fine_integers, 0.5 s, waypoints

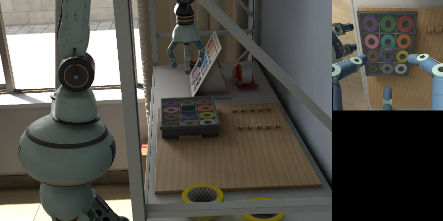R 348 -28 221, 0 0 -100, 76 -65 0, 80, tips 0 -48 146, 42 24 146, -42 24 146. Base. Camera -1 -1599 736, 15 91 -39, 98 -19 -5
34797,-2766,22100,28493,13209,-4,8032,0,-4820,14642,4195,2395,14649,-4161,2388,14639,0,0,0

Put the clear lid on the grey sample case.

done
